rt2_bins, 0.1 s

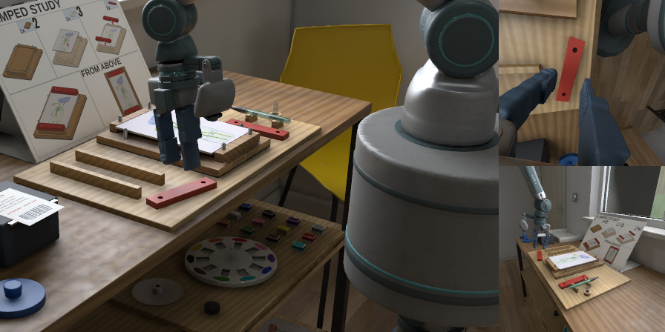R 304 336 843, -21 -4 -98, -97 -13 21, 40. Base. Camera -788 1079 1410, 72 -57 -40, -61 -79 5

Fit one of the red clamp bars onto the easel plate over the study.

0 128 128 127 128 128 129 141 128 128 128
